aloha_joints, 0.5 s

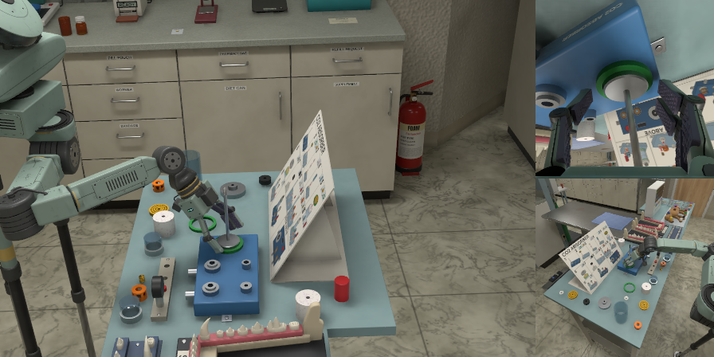R joints 78 95 -79 122 -102 73 -122, 741 -112 70, 53 2 -85, 16 98 13, 84. Torso joints 613. Base. Camera 1231 -1505 1090, -23 83 -50, 97 24 -3
[1.368, 1.659, -1.376, 2.130, -1.780, 1.273, -2.121, 0.70, 0.613, 0.000, 0.000, 0.000]

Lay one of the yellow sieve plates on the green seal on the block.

[1.339, 1.748, -1.278, 2.207, -1.694, 1.346, -1.978, 0.70, 0.613, 0.000, 0.000, 0.000]
